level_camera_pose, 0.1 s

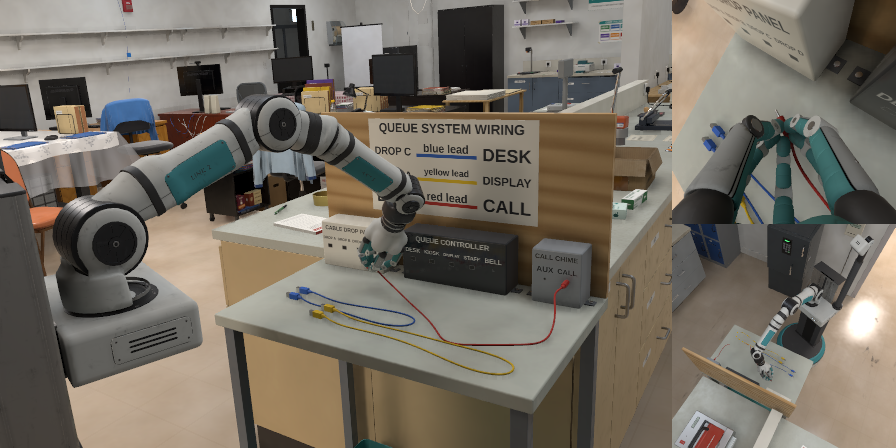R 55 539 1509, -31 80 51, 42 60 -68, 11, tips 0 -12 147, 12 -4 147, 9 11 147, -9 11 148, -12 -4 147. Base. Camera 1467, -2 28 96, 100 7 0
R514635627469580551542560432011t500500500i500500500m500500500r500500500l500500500 B500500500

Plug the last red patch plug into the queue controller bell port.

R515633626469580552541560432000i499500500m494498497r507498497l501500500
